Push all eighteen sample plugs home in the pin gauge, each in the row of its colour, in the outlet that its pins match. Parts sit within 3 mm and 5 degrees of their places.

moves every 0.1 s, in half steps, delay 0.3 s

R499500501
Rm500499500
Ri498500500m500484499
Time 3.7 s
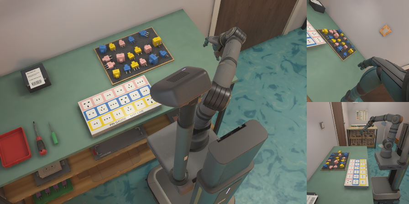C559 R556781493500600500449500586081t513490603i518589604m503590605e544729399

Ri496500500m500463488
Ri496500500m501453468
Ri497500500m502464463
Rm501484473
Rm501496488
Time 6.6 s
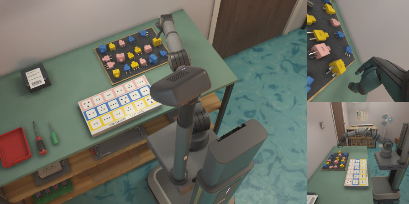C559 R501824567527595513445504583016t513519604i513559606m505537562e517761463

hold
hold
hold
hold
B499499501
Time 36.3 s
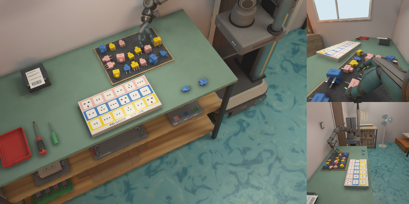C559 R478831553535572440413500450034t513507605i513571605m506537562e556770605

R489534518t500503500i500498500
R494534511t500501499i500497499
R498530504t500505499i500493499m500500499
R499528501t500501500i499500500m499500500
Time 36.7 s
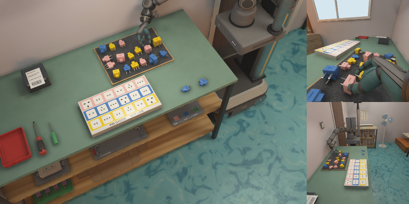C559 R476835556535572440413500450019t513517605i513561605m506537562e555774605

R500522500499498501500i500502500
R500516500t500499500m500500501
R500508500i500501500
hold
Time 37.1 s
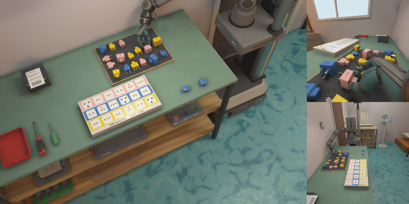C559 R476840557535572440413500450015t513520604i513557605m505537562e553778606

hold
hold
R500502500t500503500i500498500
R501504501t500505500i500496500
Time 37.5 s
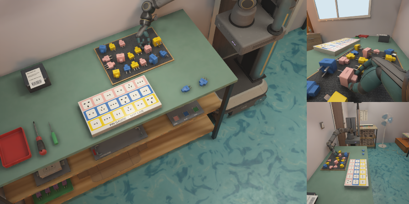C559 R476842557535572440414499449016t513519604i513559605m505537562e553780606

hold
Rt500504500i500496500
Rt500504500i500496500
Ri500496500
Rt500504500i500496500
R500496500t500505498i501494498
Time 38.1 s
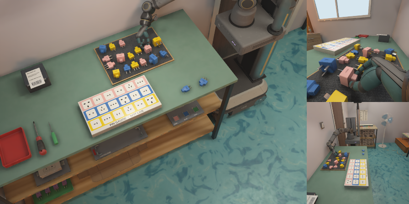C559 R476842557535572440414499449010t513524604i513556605m505537562e553780606

R500486500t502518493i503483493m500500498
R499472499t503528487i505473487m500500497
R500448500t504530485i506472485
R501428501503504497500i506472485m500500497
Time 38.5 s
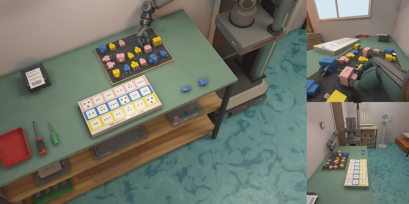C559 R476842557535572440414499449005t513526604i513552605m506537562e553780606

R508420512514510495500m500500497
R517426522526520490500i506471485
R528442537545534487500m500500497
R539458549559546482500
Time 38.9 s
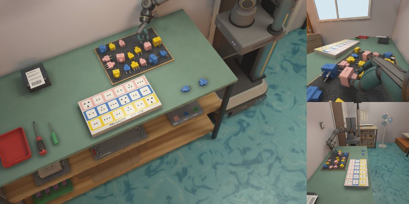C559 R476834557535572440413500450004t513528604i513552605m506537559e554776606

R544468557569552478500
R544474560572554478500m500500498
R542476562572554478500
R539480561572554478500
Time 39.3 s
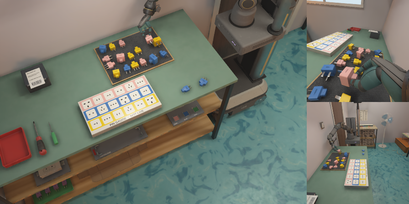C559 R481825564531584455406520473004t513528604i513552605m506537556e564754599

R539480561575556478500m500501498
R541480563578558475500
R542478564580560476500e509522411
R542478567583562476500e494540416
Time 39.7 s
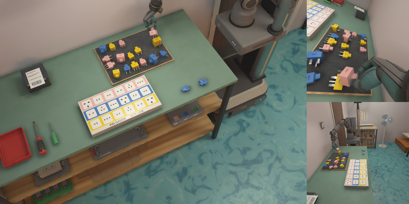C559 R488823574532592477406534508004t513528604i513552605m506537554e571747590

R543474569585562474500
R543472569586562473500
R544470566583560473500
R539472561578556475500
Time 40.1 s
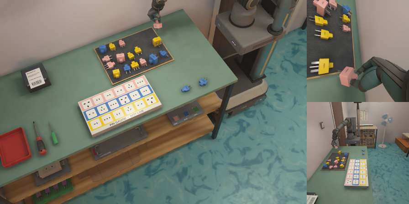C559 R496819586543590508424532557004t513528604i513552605m506538552e573750574

R533476548563546480500
R524484535546534485500
R515492519527520491500
R507496510
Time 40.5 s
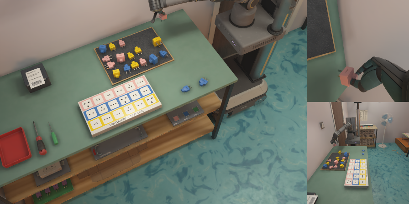C559 R503814597560575527450509586004t514528603i513552605m506538552e567762568

hold
hold
R500500500500500497500
hold
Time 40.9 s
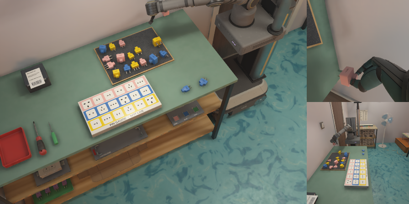C559 R505813600565570530458500591004t514528603i513552605m506538552e564766568

hold
hold
Rt503528486i506470484m499496501
hold
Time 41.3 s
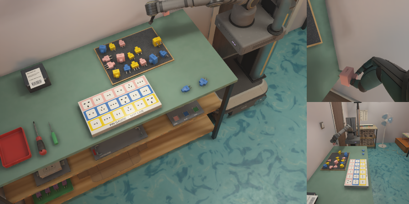C559 R505813600566569530458500591004t514528603i513552605m506538552e564767568

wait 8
R500500503
hold
hold
hold
hold
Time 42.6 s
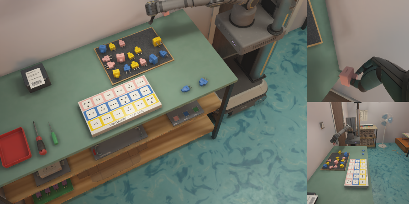C559 R505813600566569530458501591002t513528604i513552605m505534553e564767568

B500501499
B498505495
B495511489
B492518482
B490525476
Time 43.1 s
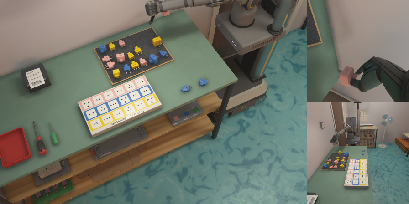C559 R505813600566569530458501591002t513528604i513552605m505534553e564767568

B488531469
B486537463
B484542458
B482547453
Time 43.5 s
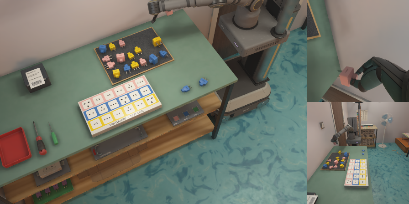C559 R511813601567569526463501593002t513528604i513552605m505534553e568767567

R500498500 B480552448
B479557443
B478562439
B477566436
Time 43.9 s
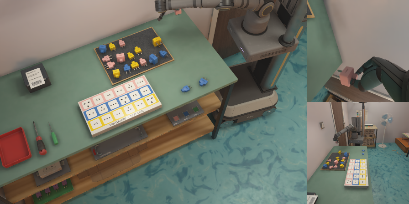C559 R524813603570569518475501597002t513528604i513552605m505534553e576767562

B476569433
B475571430
R500500500 B474573428
B474574427
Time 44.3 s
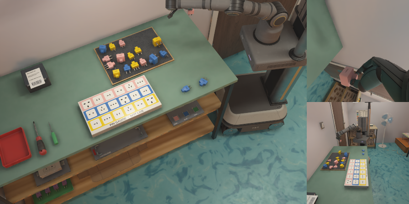C559 R544813601572569506491501600002t513528604i513552605m505534553e587767553

B474575426
B474576425
B473576425
B474575427
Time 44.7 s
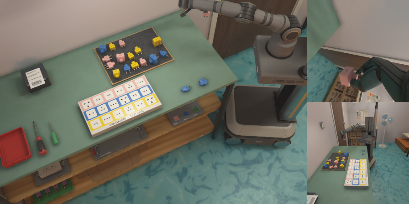C559 R569813595572569489514501599002t513528604i513552605m505534553e601767536

B474573428
B475571430
B476568432
B477565436
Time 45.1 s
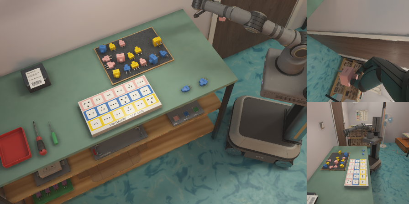C559 R589813584568569475534501594002t513528604i513552605m505534553e609767520

B478562439
B479558443
B480553448
B482547453
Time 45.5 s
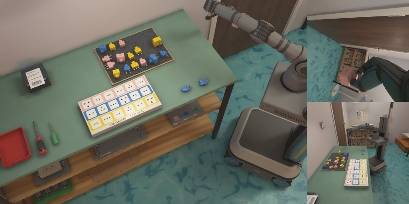C559 R604813573563569465548501588002t513528604i513552605m505534553e613767508

B484542458
B486537463
B488531469
B490525475
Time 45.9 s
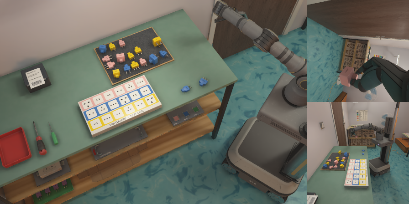C559 R615813561557569456560500580002t513528604i513552605m505534553e615767495

B493518482
B495512488
hold
B500504498
